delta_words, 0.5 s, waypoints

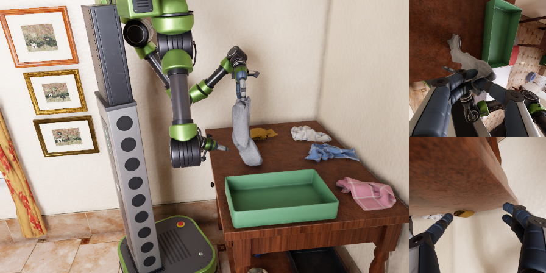R 25 718 1352, 40 56 72, -87 -1 49, 89, tips 0 -54 146, 12 52 147, -12 53 147. L 145 459 1302, 2 87 -50, 3 -50 -87, 0, tips 0 3 140, 12 -8 144, -12 -9 145. Base. Camera 1542, -2 43 90, 100 5 0

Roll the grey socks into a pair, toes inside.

R open 1t500500500i500500500m500500500 L left 6 down 61 away 51 tipaway 3 tipleft 1t500482489i500518491m500519490 B500500500
